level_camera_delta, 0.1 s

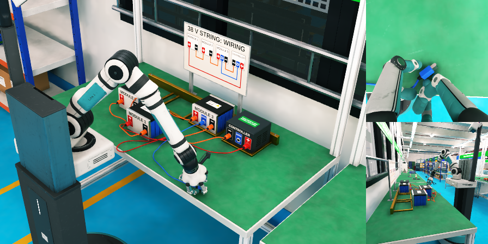R 79 1374 1617, 26 92 31, -8 34 -94, 30, tips 0 -30 147, -20 6 93, 12 16 147, -12 15 146, -26 -8 108. Base. Camera 1394, 0 54 84, 100 -1 0

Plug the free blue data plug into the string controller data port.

R499503501500500500481t500509502i500500500m492489493r506492498l500500500 B500500500
